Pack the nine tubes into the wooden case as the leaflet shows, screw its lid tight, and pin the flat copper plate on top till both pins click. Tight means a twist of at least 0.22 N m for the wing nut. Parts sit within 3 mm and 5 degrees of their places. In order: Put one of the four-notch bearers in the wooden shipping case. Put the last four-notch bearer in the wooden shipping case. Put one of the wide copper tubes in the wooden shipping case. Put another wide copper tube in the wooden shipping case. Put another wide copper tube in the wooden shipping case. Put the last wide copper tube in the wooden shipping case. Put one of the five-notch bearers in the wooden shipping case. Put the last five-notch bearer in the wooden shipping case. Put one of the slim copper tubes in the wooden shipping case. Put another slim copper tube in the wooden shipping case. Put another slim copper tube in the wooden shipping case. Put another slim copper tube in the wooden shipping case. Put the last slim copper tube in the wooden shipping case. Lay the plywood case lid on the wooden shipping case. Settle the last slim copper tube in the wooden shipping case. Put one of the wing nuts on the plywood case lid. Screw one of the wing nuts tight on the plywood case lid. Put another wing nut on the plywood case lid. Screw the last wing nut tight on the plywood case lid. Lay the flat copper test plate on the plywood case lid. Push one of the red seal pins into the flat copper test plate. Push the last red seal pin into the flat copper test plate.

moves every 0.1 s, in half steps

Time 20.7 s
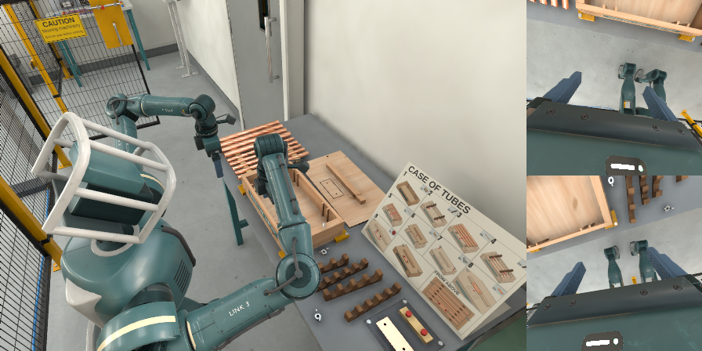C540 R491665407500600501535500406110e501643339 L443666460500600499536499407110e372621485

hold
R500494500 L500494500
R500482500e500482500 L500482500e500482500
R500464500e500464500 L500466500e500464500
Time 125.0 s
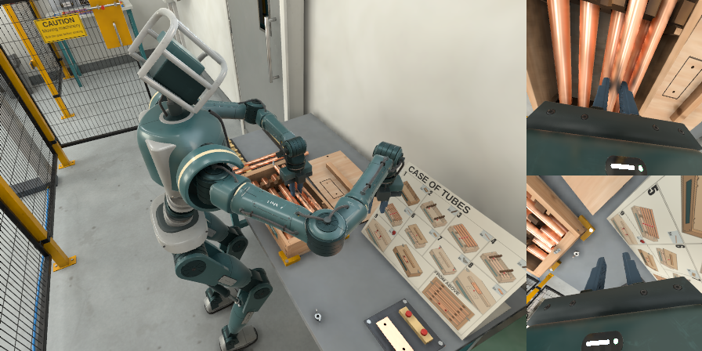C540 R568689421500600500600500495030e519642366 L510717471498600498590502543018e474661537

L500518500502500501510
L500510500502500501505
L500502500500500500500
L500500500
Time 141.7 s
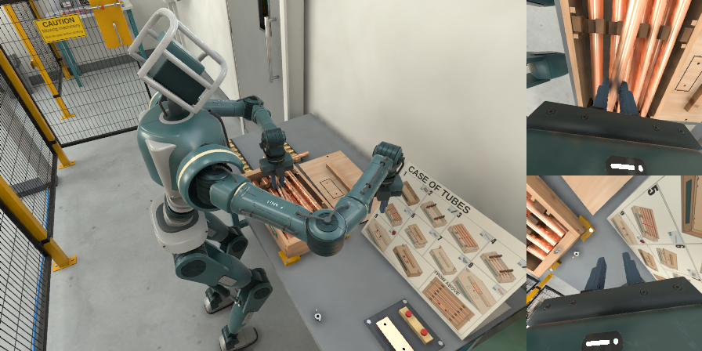C540 R568689421500600500600500495030e519642366 L493705471499600499596502529019e472660541

L503520451497472501500
L502526470498484499500
L501522487498492499500
hold
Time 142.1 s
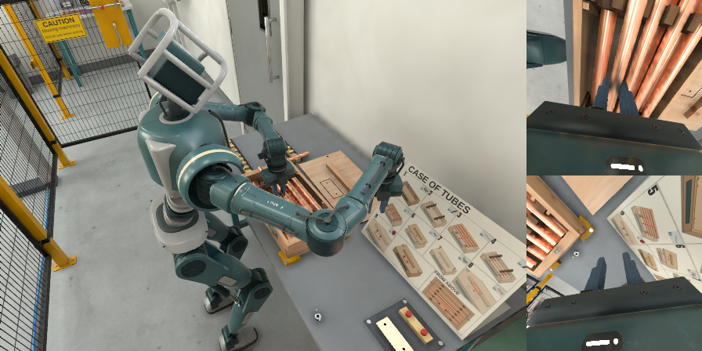C540 R568689421500600500600500495030e519642366 L494710464498600498590502543019e474663535

hold
hold
L500500500
L500500500502500501500
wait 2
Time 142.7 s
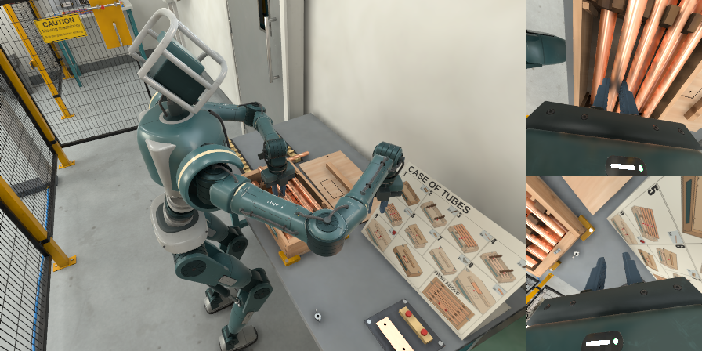C540 R568689421500600500600500495030e519642366 L494710464498600498590503543019e474663535

L497512501
L495528502502500501500
L497534503
L500532500
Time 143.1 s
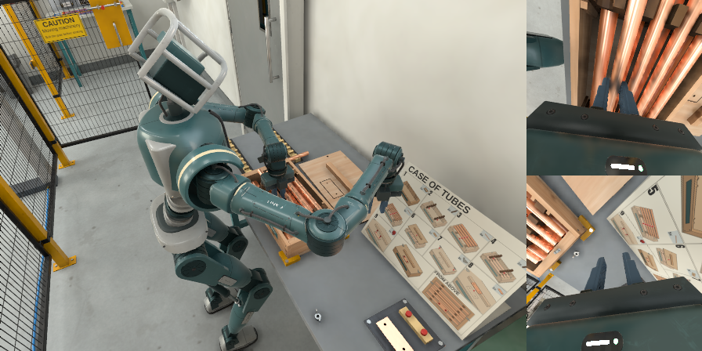C540 R568689421500600500600500495030e519642366 L493715464498600499590503543019e473665535

L500528500
L500520500500500500510
L500510500500500500505
L500500500
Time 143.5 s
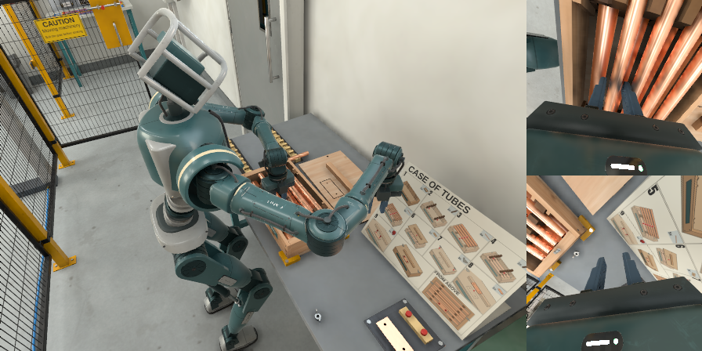C540 R568689421500600500600500495030e519642366 L493719464498600499590502543025e472667535

L500480500
L500458504500502500500
L501440518500510500500
L502432534500522500500
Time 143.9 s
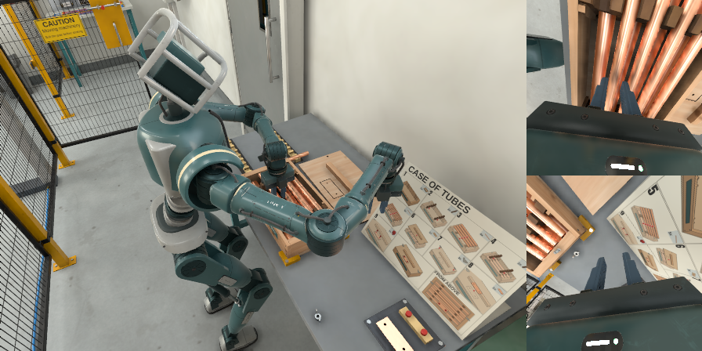C540 R568689421500600500600500495030e519642366 L494711465498600499591502540024e473663536

L503444547502532501500
L504464554502536501500e492458547
L505478557502538501500e489448554
L504484559502538501500
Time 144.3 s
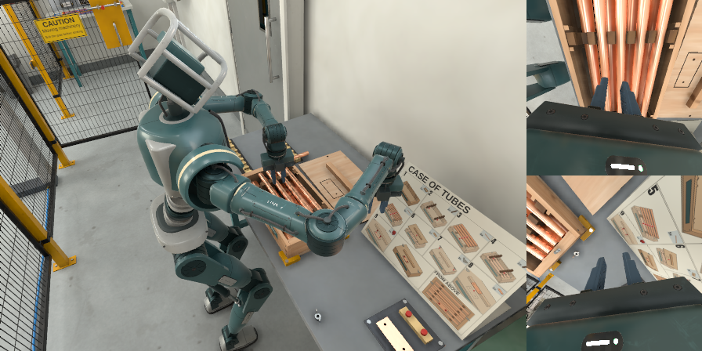C540 R568689421500600500600500495030e519642366 L494702477498600500599502516024e472653546

L504488559502538501500
L505492557500538500500
L505496557500538500500
L505498557502538501500
